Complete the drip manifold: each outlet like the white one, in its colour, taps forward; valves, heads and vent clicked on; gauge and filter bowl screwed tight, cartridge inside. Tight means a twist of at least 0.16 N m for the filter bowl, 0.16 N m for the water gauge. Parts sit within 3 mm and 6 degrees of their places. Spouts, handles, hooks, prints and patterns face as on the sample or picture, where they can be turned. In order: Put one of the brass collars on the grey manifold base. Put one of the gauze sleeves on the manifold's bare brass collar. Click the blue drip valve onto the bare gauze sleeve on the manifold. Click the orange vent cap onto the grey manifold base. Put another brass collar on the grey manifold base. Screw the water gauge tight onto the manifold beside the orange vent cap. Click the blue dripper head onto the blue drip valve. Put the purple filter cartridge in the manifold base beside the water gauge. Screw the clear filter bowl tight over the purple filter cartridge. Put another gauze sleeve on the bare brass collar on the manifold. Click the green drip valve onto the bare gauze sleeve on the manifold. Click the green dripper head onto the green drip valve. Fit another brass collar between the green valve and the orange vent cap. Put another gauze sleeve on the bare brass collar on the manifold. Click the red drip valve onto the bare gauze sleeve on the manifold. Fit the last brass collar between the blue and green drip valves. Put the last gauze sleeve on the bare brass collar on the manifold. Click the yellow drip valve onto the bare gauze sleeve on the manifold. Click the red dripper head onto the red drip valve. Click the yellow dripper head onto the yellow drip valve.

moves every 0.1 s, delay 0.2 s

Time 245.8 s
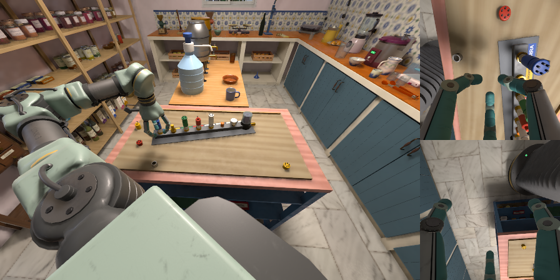C547 R632577245500600500422500563142t500418647i571541647m429541647e632540178 L439611364499600501454499589033t500525646i521488646m479488647e384555321 E539546

L485524451500523500500
L489523462500518500500
L496522476
L503521487499504500500
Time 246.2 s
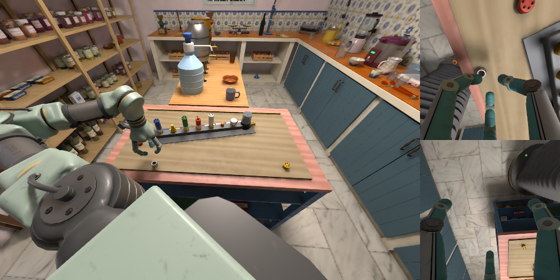C547 R632577245500600500422500563142t500418647i571541647m429541647e632540179 L434620347500600501482499598034t500525646i522488646m478488647e376557307 E539546

L505515494499501500500
hold
hold
hold
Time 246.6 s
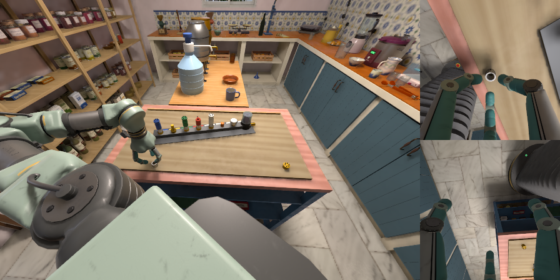C547 R632577245500600500422500563142t500418647i571541647m429541647e632540178 L435626344500600500486500599034t500525646i522488646m478488647e376557307 E539546

L499505499e501506501
L499513500e502506503
L499520500
L500521500t500496500i497502500m504502500
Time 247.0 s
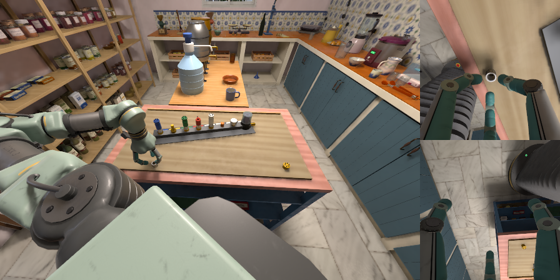C547 R632577245500600500422500563142t500418647i571541647m429541647e632540179 L435628344500600500486500599034t500525646i522488646m478488647e376559307 E539546

L500518499i496502500
L500513499t500496500m504502500
Lt500496500i496502500m504503500
Lt500496500i496502500m504503500
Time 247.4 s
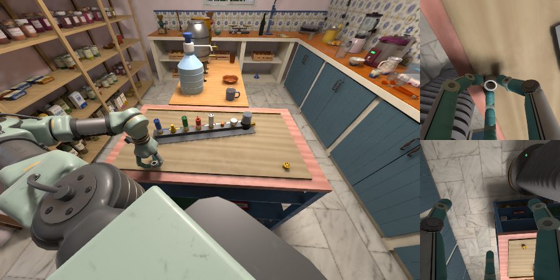C547 R632577245500600500422500563142t500418647i571541647m429541647e632540178 L435635344500600499486500599026t500521646i519489646m482489647e377559308 E539546

L499499499t500496500i496502500m504503500
Lt500496500i496502500m505503500
Lt500499499i498501499m503502498
Lt500496498i494504497m507504496
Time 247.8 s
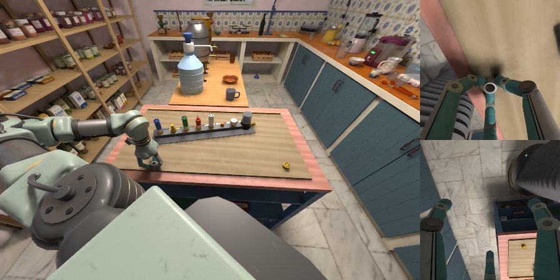C547 R632577245500600500422500563142t500418647i571541647m429541647e632540178 L435636344500600500486500599020t500518647i516491647m484491647e377559308 E539546

Lt500492496i490506494m511506493
Li489506494m511506494
L500500500
hold
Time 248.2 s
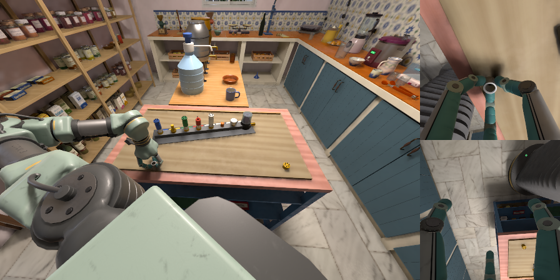C547 R632577245500600500422500563142t500418647i571541647m429541647e632540178 L435636344500600500486500599018t500518646i515492646m485492646e377559308 E539546

hold
hold
L500490502
L501481506
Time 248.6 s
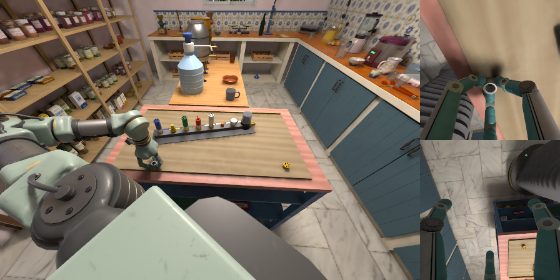C547 R632577245500600500422500563142t500418647i571541647m429541647e632540178 L435636344500600500486500599018t500517646i515492646m485492646e377559309 E539546

L504470516
L506466527
L509465538i490504496m510506495
L511467545
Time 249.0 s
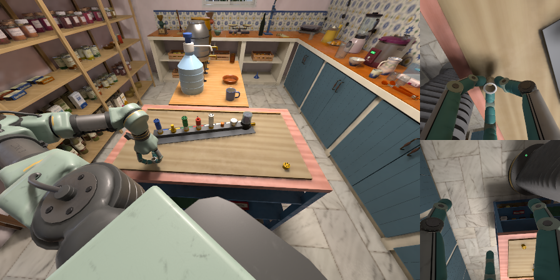C547 R632577245500600500422500563142t500418647i571541647m429541647e632540179 L436628349500600500486500599018t500517646i515492646m485492646e378558311 E539546

L512470549
L513472551
L512473552
L513474552
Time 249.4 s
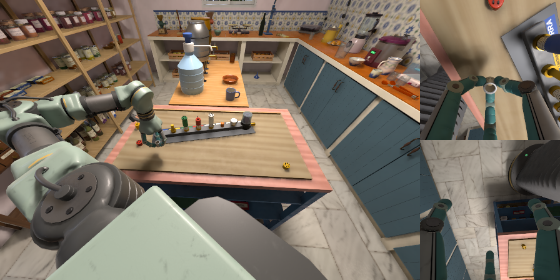C547 R632577245500600500422500563142t500418647i571541647m429541647e631540178 L440617366500600499486501599018t500517646i515492646m485492646e385555322 E539546

L512475552
L513476551
L511481545
L510488537
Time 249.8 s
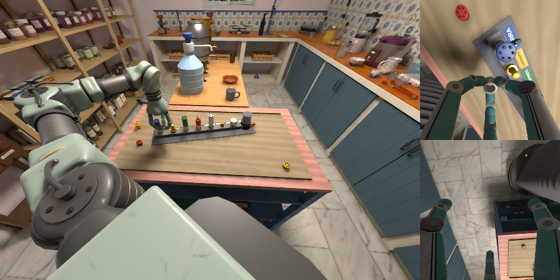C547 R632577245500600500422500563142t500418647i571541647m429541647e631540178 L445609385500600499486501599018t500517646i515492646m485492646e395552335 E539546

L509501521
Re500499502 L508511507e510498508
L506512499
hold
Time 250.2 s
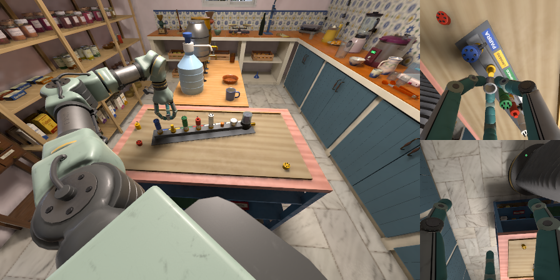C547 R631577245500600500422500563142t500418647i571541647m429541647e631540178 L448608394500600499486501599018t500517646i515492646m485492646e402551341 E539546

hold
hold
hold
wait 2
L499498498
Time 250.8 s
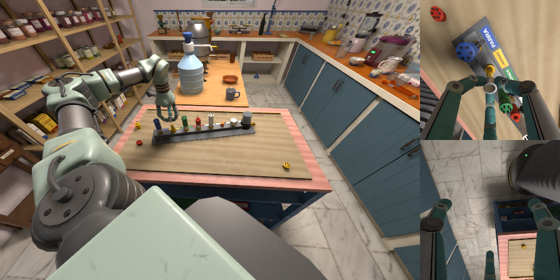C547 R631577245500600500422500563142t500418647i571541647m429541647e631540178 L449610394500600500486500599018t500517646i515492646m485492646e403551341 E539546

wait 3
L500504498
L500510497
L499515497
L499515498
